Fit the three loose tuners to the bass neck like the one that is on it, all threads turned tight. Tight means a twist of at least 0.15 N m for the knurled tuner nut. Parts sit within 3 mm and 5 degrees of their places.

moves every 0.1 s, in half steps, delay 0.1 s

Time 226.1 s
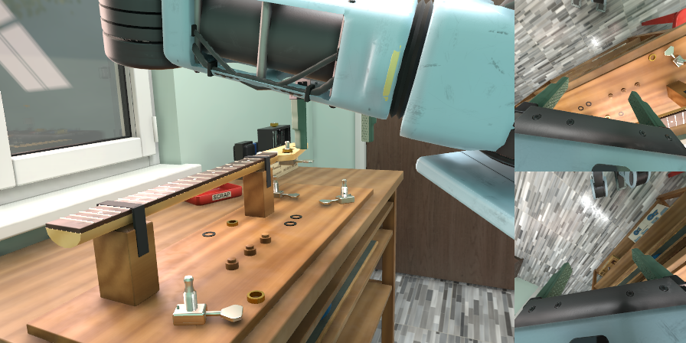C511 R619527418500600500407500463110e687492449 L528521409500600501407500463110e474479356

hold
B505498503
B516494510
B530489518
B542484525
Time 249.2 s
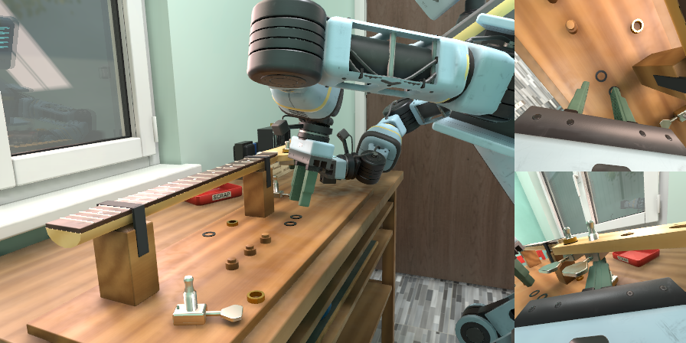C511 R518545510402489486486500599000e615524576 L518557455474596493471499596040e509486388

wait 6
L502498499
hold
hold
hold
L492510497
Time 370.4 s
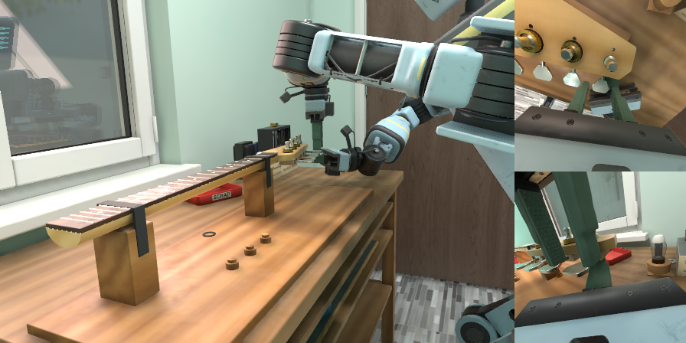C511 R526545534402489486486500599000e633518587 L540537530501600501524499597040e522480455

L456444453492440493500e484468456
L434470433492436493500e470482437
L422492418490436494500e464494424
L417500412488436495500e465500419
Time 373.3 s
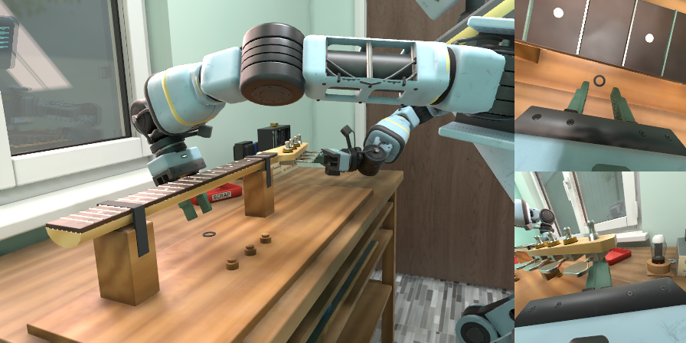C511 R526545534402489486486500599000e633518587 L469557446538591481453501412040e505491408

L519522493498500501500
L526536489
L526542489
L520534490
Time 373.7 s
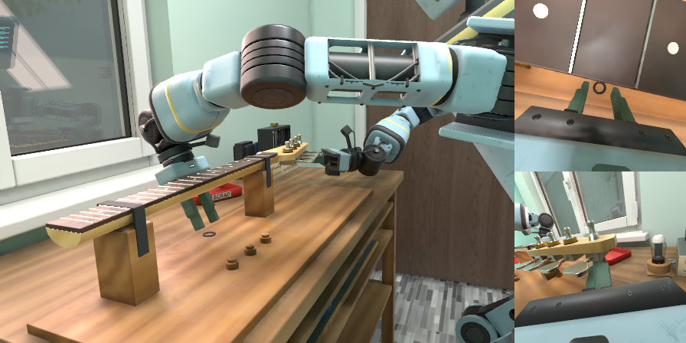C511 R526545534402489486486500599000e633518587 L473564444537591480453500412040e505492404

L511518495
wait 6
L503506496
hold
hold
hold
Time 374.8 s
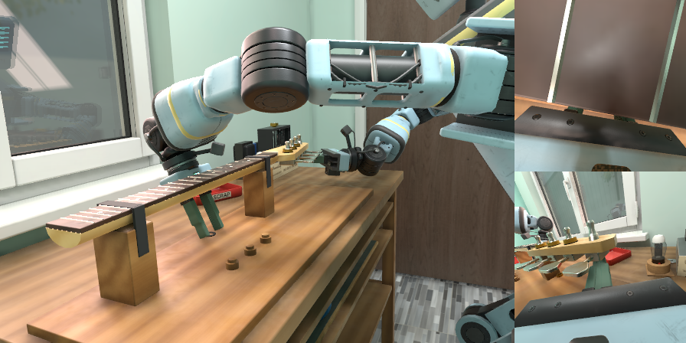C511 R526545534402489486486500599000e633518587 L474566444537591481453501412040e505493402

hold
hold
L503504496499500498481
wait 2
L504504498
hold
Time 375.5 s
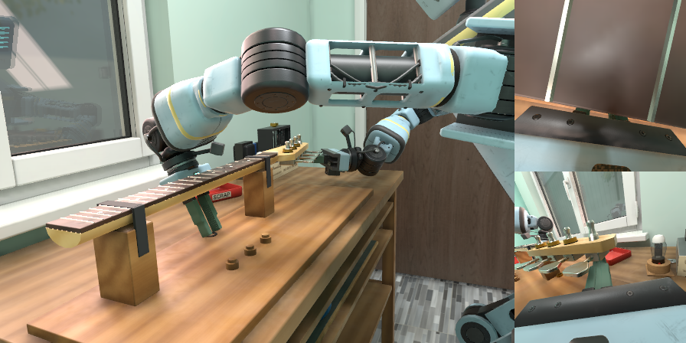C511 R526545534402489486486500599000e633518587 L474566443537591481453501412025e505493402

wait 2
L502500499
L500494500
L493492504505500504500
L482490509508500512500e503484492
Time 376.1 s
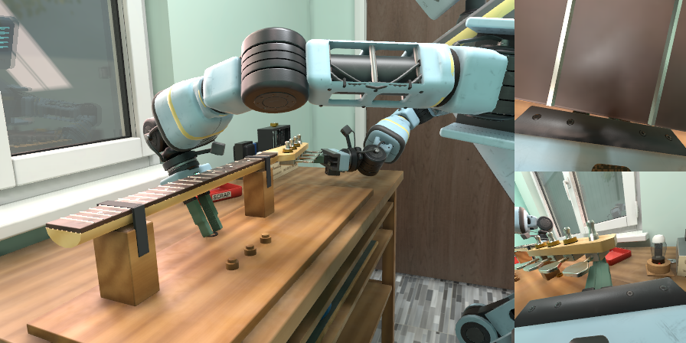C511 R526545534402489486486500599000e633518587 L474566443538591481453501412025e505493402

L459478521516498532500e503480476
L439462538525498548500e507482461
L451456554524496546500e508478471
L479458569518496536500
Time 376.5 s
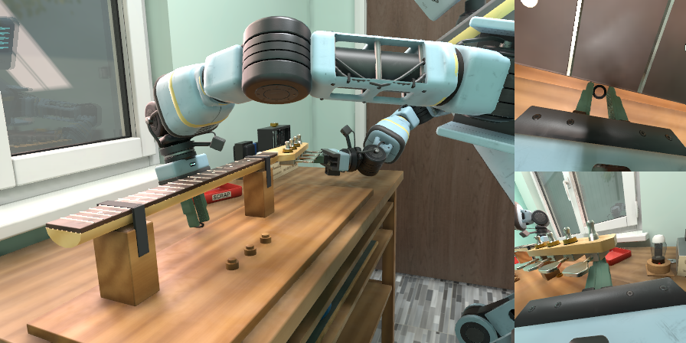C511 R526545534402489486486500599000e633518587 L466561448517598492454501411025e506490397

L516460584510496520500
L546462591504496507500
L559462593501496502500e499476555
L561462597502496499500e501472564
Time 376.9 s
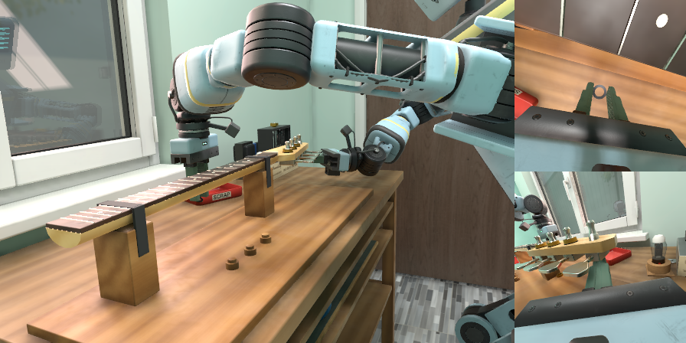C511 R526545534402489486486500599000e633518587 L468552466500600501457501410025e507485400

L561464597501496497500e505474572
L562464594500496500500e507478575
L563462596500496500500e512478577
L559462593500496500500e516482579
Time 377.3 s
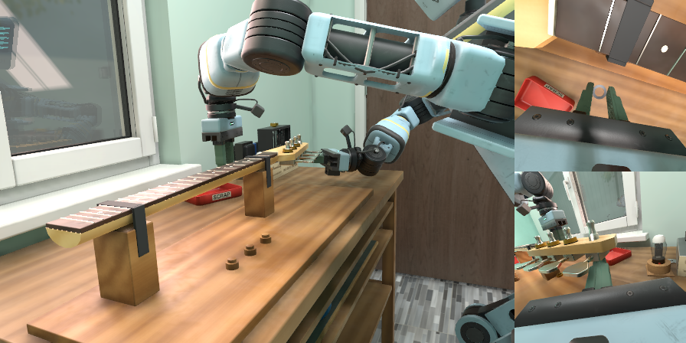C511 R526545534402489486486500599000e633518587 L481544487500600501459501409025e508479415

L559464593500496500500e521484581
L560462595502496499500e528482585
L561462597502496499500
L561462597501496502500
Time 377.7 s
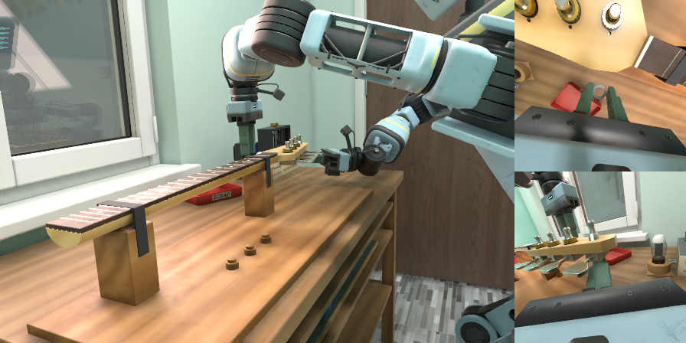C511 R526545534402489486486500599000e633518587 L494536508501600501462501407025e513475433

L560462595501496502500
L561464592499496498500e558496592
L566470576497496490500
L574476557494496479500
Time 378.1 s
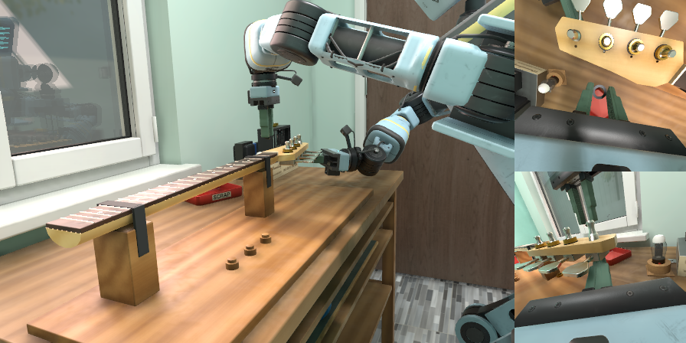C511 R526545534402489486486500599000e633518587 L507528529501600501465501406025e523474454

L582492519486496460500
L584504489482498446500
L564506481486498455500
L540504486493500472500
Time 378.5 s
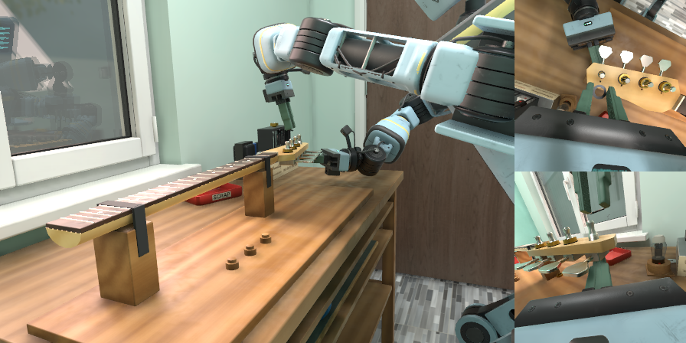C511 R526545534402489486486500599000e633518587 L525526535528595491468501405025e531480466

L519500493495500487500
hold
L502500499
hold
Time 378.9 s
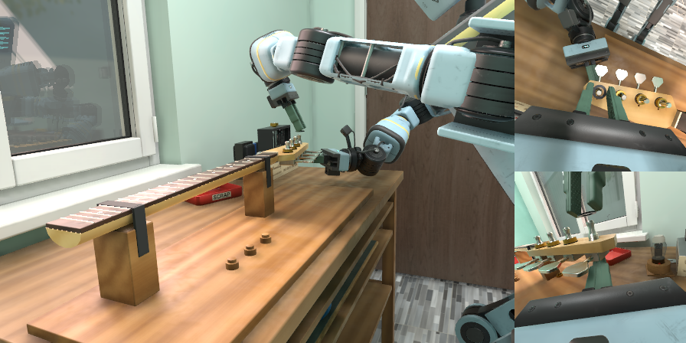C511 R526545534402489486486500599000e633518587 L530526534541590488468501405025e531484467

hold
hold
L499508498501500506500
L497518499504500512500e488488486
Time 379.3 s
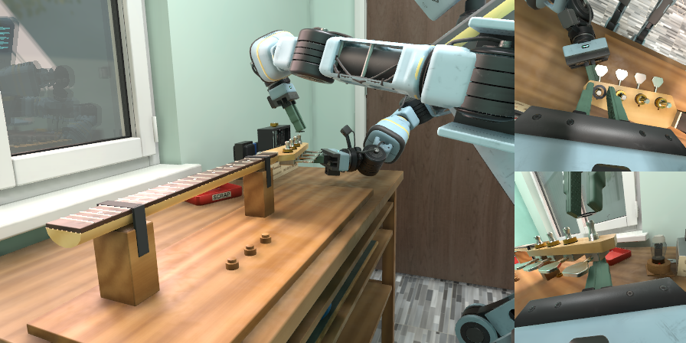C511 R526545534402489486486500599000e633518587 L530527533540591488468501405025e531484467

L497522499506500515500
L501524497506500515500
L504522498506500515500
L504516498505500513500
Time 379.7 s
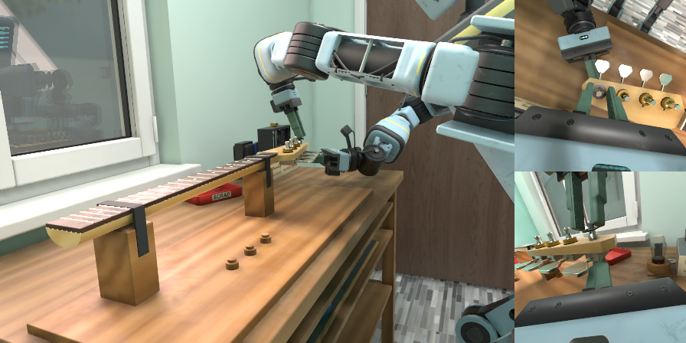C511 R526545534402489486486500599000e633518587 L529532533530595491468501405025e528481463

L502510499
L500506500
L497506499499500498500
L497506499498500496500
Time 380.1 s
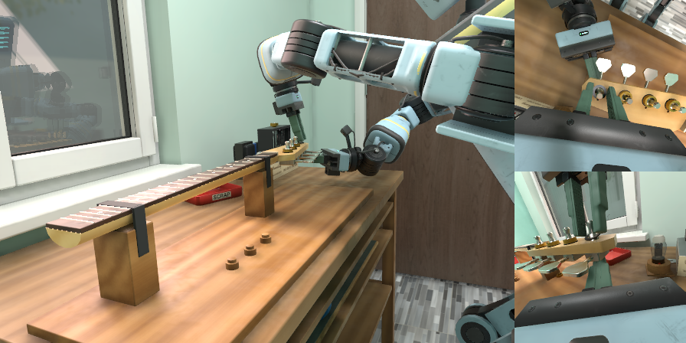C511 R526545534402489486486500599000e633518587 L529534534526596493468501405025e527481461

L499502498496500488500
L502502499494500483500
L502504499493500481500
L502502499494500483500
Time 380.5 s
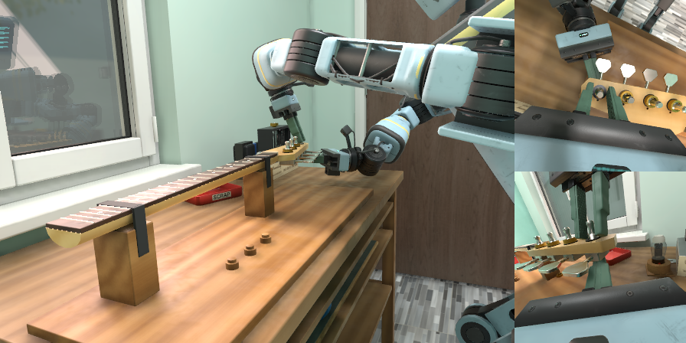C511 R526545534402489486486500599000e633518587 L529535533535593489468501405025e528484464

L502502499497500490500
hold
hold
L502504499500500500511
hold
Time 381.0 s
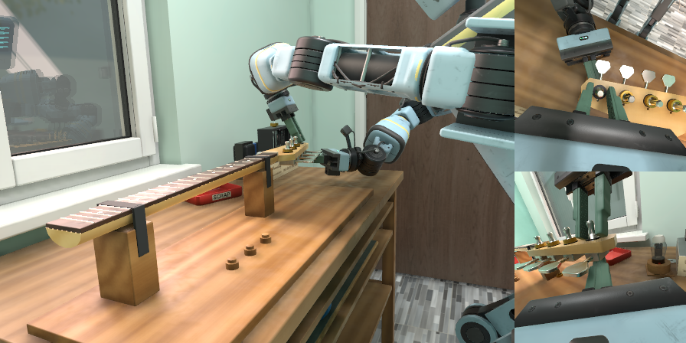C511 R526545534402489486486500599000e633518587 L529535534541590487469501405025e530487467

hold
hold
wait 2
L501494497
L501482497
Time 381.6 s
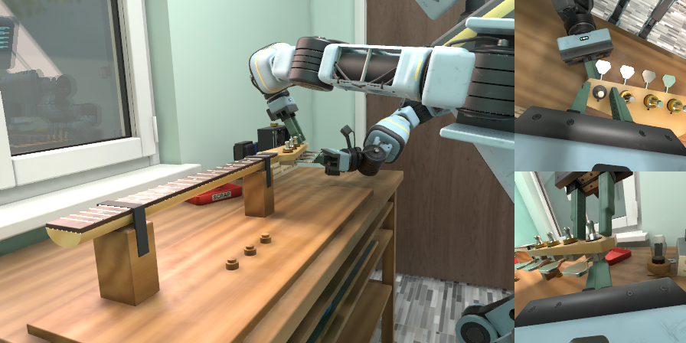C511 R526545534402489486486500599000e633518587 L529535534541590487469501405035e530488467

L502456495501502502500
L503440489502508504500
L504446469505526509500e489450470
L507460447507544514500
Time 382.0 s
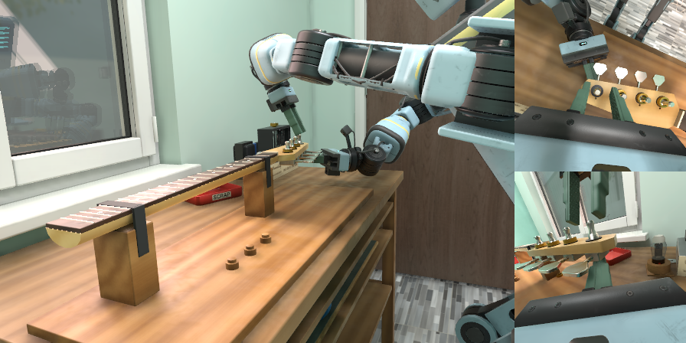C511 R526545534402489486486500599000e633518587 L529527532539591486466501406036e530483466

L508468433511554517500
L509470426515560517500
L508472424515562517500
L509472417519568515500e468460406
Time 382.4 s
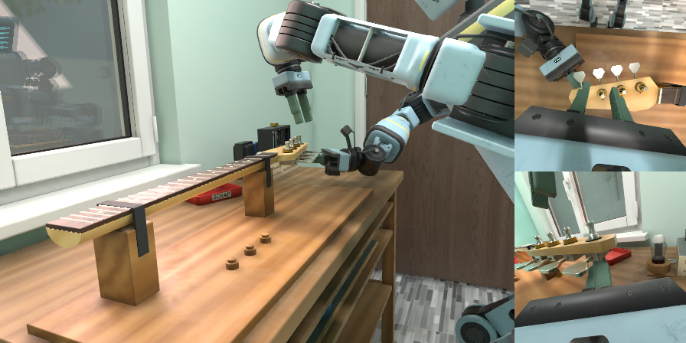C511 R526545534402489486486500599000e633518587 L531519519521596483433502426036e523472452

L512472409522576513500
L511482402521582510500
L505508405506586504500
L497538411488588499500e476526445
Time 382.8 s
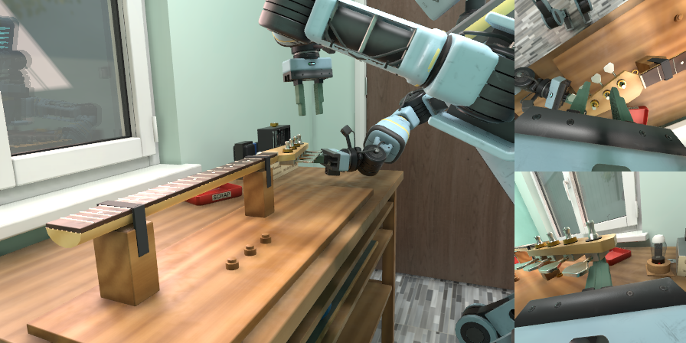C511 R526545534402489486486500599000e633518587 L532514500503600492403501474036e515466429

L492566419472588503500e483530475
L489580422464588509500e487534496
L489584425463588516500e488532499
L487582426468588521500e497506495
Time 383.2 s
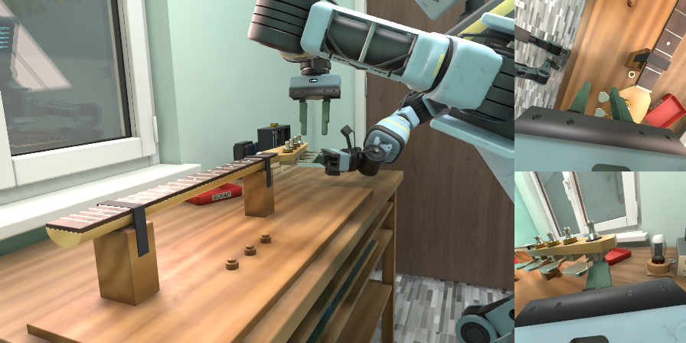C511 R526545534402489486486500599000e633518587 L530527481489597478408499540036e511473421

L485582427471588526500e501496493
L482578442476584532500e496510502
L472574472480580540500e498522528
L462566501483576547500e500526547
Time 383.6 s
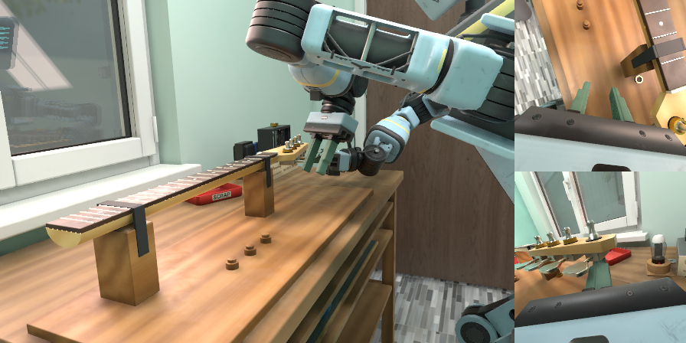C511 R526545534402489486486500599000e633518587 L527545467453585476452499588036e510475420

L456558525490570550500e506528560
L460548532497560547500e506526555
L472534524501542533500e501526533
L483518515503524519500e497522511
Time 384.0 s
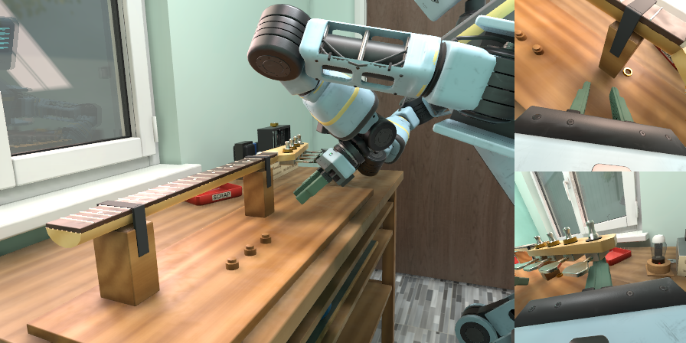C511 R526545534402489486486500599000e633518587 L518559470420561503504500600036e510481432

L492508506502510508500e499516503
L499500503502502504500e497508499
Le501504502
L500498500
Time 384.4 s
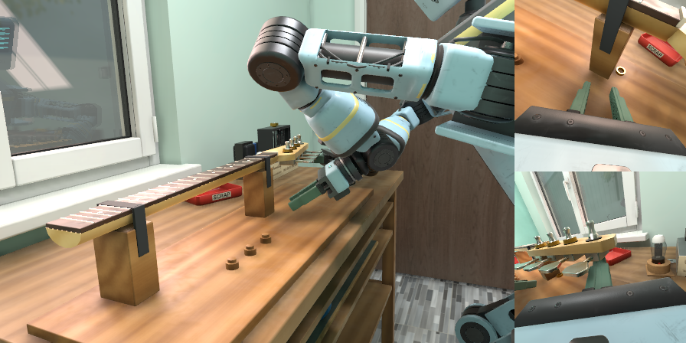C511 R526545534402489486486500599000e633518587 L515561472416553513515500599036e510485433

hold
hold
L502500499500500500477
hold
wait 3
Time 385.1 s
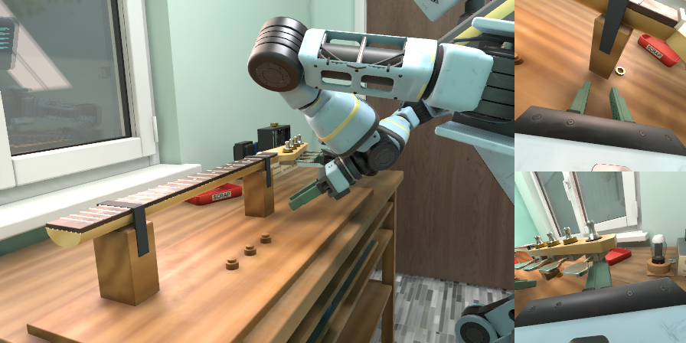C511 R526545534402489486486500599000e633518587 L515561472416553512515500599036e510485433

hold
hold
hold
L500498500
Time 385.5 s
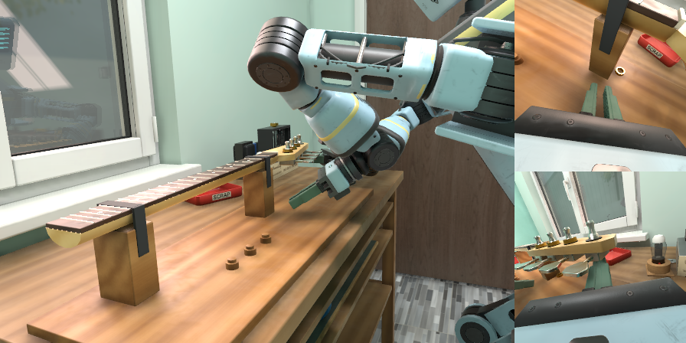C511 R526545534402489486486500599000e633518587 L515561472416553512515500599013e510485433

L496498506501506502500
L495498516503514505500
L492500529502522508500
L491500539502530513500
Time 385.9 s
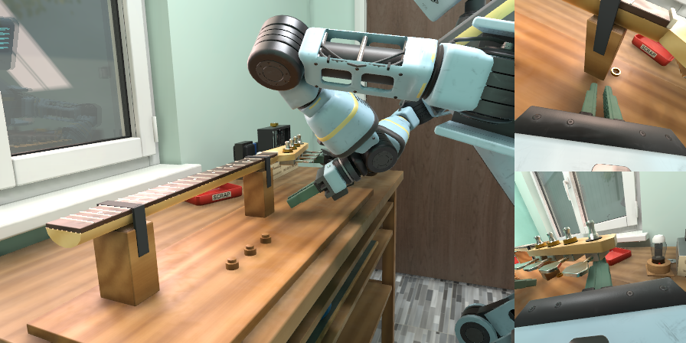C511 R526545534402489486486500599000e633518587 L514561475416551519522499598013e510484433

L484500539504532512500
L477500534505530509500e493506472
L477500525504524507500e486514460
L481502516503518505500e491512469
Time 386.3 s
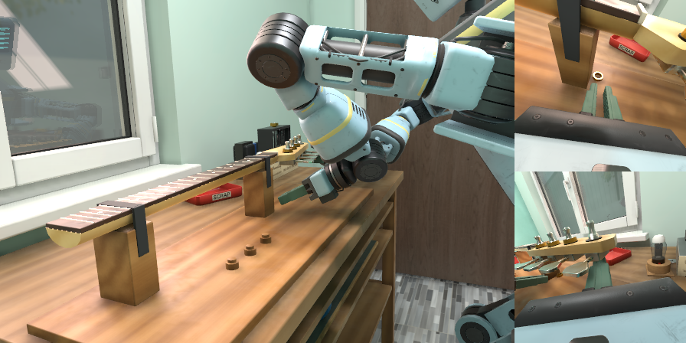C511 R526545534402489486486500599000e633518587 L510561483419543539543500590013e510483432

L488502508502510504500e494506480
L496500502501504502500
hold
hold
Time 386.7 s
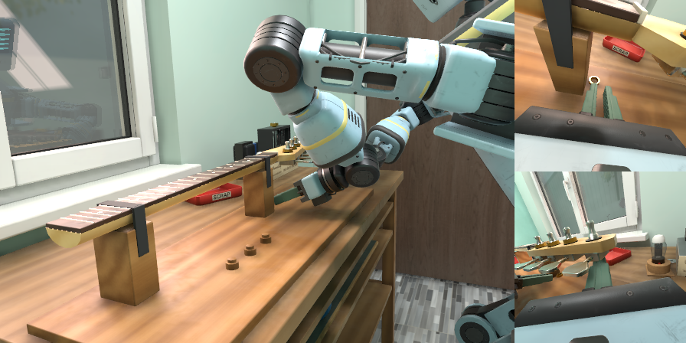C511 R526545534402489486486500599000e633518587 L508562485420541544549500587013e508485427

hold
L491498505e497502490
L480498510e494506480
L473500514e491512473
L472502515e491522469
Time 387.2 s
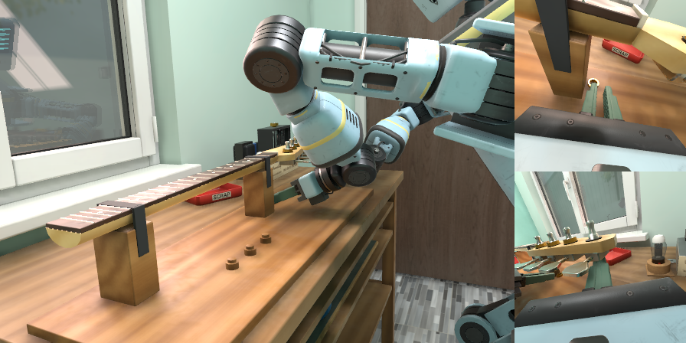C511 R526545534402489486486500599000e633518587 L506561486420541544549500587013e508485425

L473502514503502501500e494522474
L480506510e494520480
L490506507e496516488
L498512501e496520493
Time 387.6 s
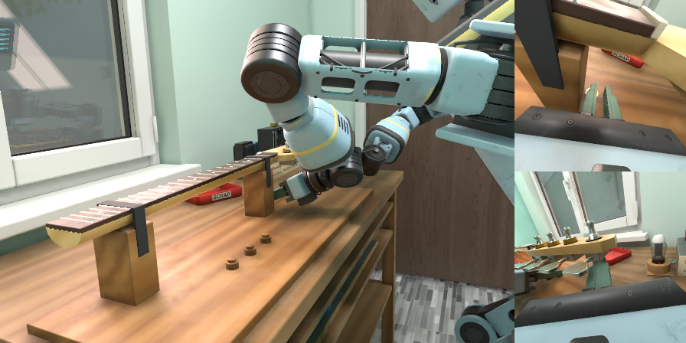C511 R526545534402489486486500599000e633518587 L500562489421541546549499587013e506490420

L505506497499500498500e498518492
L512502494499498498500e495518487
L523502488498496496500e494524485
L532502484495496494500e496530484
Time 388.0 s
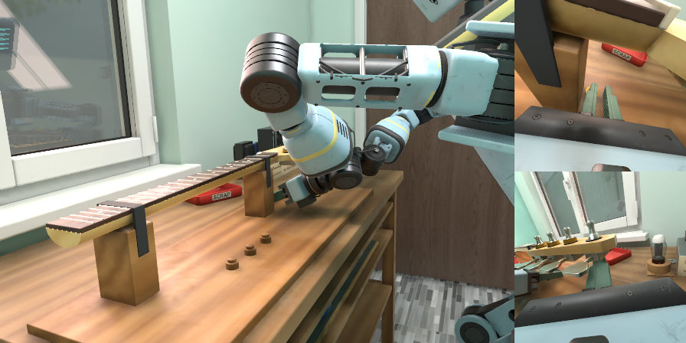C511 R526545534402489486486500599000e633518587 L500564489421541545549499587013e506494418

L539506480495494491500e497536486
L541508479495494489500e498532492
L539508480495494489500e498524496
L532498484495494489500
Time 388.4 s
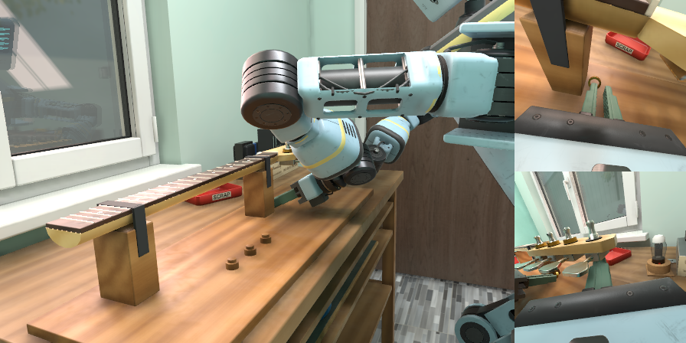C511 R526545534402489486486500599000e633518587 L507564485421546540545500589013e505500415

L527498486494492485500
L522500486493490481500
L519502484491490478500
L518500482491492478500
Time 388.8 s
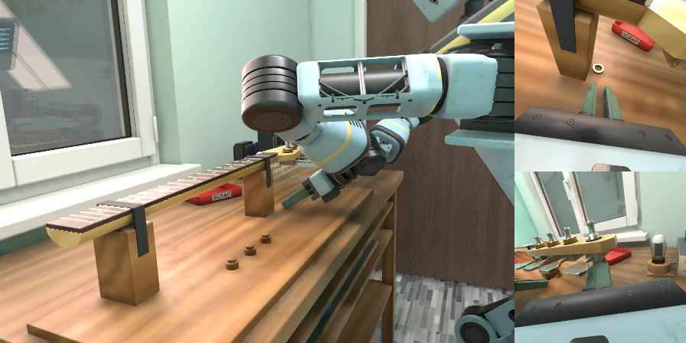C511 R526545534402489486486500599000e633518587 L513564482424556533540499592013e505501415

L518500482491494478500
L517502480490494476500
L517502480492494475500
L516500478492494475500
